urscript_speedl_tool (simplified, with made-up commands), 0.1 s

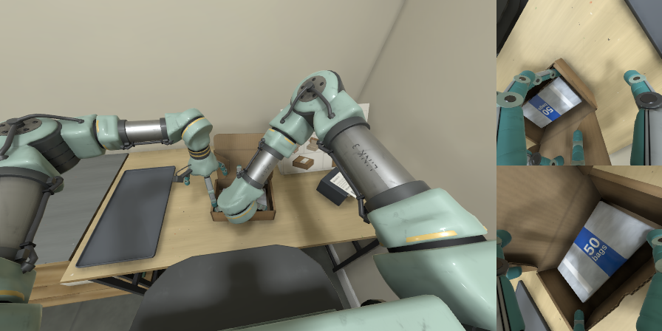R -30 528 359, -2 78 63, 4 63 -78, 142, tips 0 -103 132, 89 51 133, -88 50 134. L -140 471 362, 0 100 -1, -99 0 15, 142, tips 0 81 147, 69 -40 147, -66 -42 147. Base. Camera 609, 0 72 70, 100 0 0

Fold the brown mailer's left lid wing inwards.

right: speedl(in_tool([0.000, 0.000, 0.000, 0.00, 0.00, 0.00]), a=5)
right: rq_move(0)
right: set_thumb([0.000, 0.000, 0.000])
right: set_index([0.000, 0.000, 0.000])
right: set_middle([0.000, 0.000, 0.000])
left: speedl(in_tool([-0.013, -0.001, -0.004, -0.01, -0.02, -0.06]), a=5)
left: rq_move(0)
left: set_thumb([0.000, 0.000, 0.000])
left: set_index([0.000, 0.000, 0.000])
left: set_middle([-0.016, 0.009, -0.001])
set_base([0.000, 0.000, 0.00])
